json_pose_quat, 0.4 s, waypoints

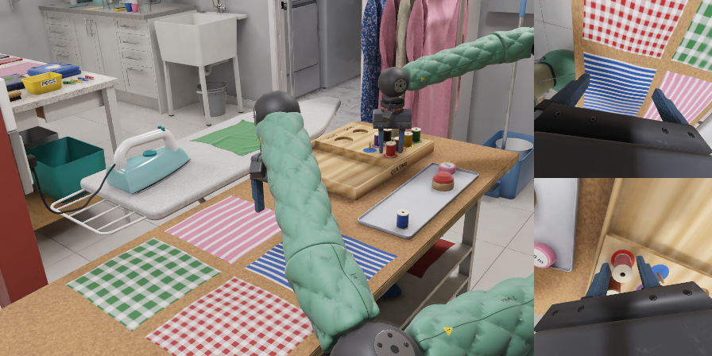R 735 -229 63, 0 -1 -100, 87 50 0, 46. L 639 451 182, 0 -1 -100, 100 -5 0, 110. Base. Camera 52 1203 706, 58 -70 -42, -79 -62 -5
{"right": {"position": [0.735, -0.229, 0.063], "rotation": [0.002, 0.500, 0.866, -0.003], "gripper": 0.046}, "left": {"position": [0.639, 0.451, 0.182], "rotation": [0.002, 0.726, 0.688, -0.002], "gripper": 0.110}, "base": [0.000, 0.000, 0.000]}

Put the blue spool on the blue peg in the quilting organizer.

{"right": {"position": [0.736, -0.229, 0.069], "rotation": [0.002, 0.500, 0.866, -0.002], "gripper": 0.054}}
